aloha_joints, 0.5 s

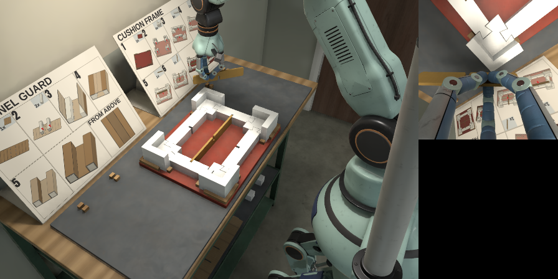R joints 16 28 88 3 55 -39, 513 -154 143, 2 -1 -100, 93 36 1, 5, tips 0 -10 147, 8 3 147, -12 7 147. Torso joints 255. Base. Camera -5 645 782, 39 -60 -70, -85 -53 -1
[0.286, 0.485, 1.534, 0.049, 0.952, -0.684, 0.04, 0.000, -0.010, 0.147, 0.008, 0.003, 0.147, -0.012, 0.007, 0.147, 0.255, 0.000, 0.000, 0.000]

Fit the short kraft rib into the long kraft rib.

[0.035, 0.297, 1.861, -0.033, 0.817, 0.346, 0.00, 0.000, -0.008, 0.146, 0.005, 0.003, 0.145, -0.006, 0.004, 0.146, 0.255, 0.000, 0.000, 0.000]
